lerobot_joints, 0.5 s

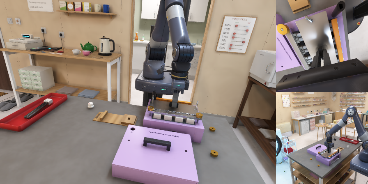R joints -20 36 98 0 46 110, 449 140 979, 0 0 -100, -100 -1 0, 11. Torso joints 591. Base. Camera 1094 84 1290, -91 -16 -39, -20 98 6
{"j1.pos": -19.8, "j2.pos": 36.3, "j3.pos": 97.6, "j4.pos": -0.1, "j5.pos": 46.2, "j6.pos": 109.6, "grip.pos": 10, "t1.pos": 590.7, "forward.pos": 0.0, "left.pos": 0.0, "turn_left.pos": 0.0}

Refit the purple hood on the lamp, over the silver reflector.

{"j1.pos": -19.7, "j2.pos": 36.3, "j3.pos": 97.5, "j4.pos": -0.1, "j5.pos": 46.3, "j6.pos": 109.5, "grip.pos": 31, "t1.pos": 590.7, "forward.pos": 0.0, "left.pos": 0.0, "turn_left.pos": 0.0}
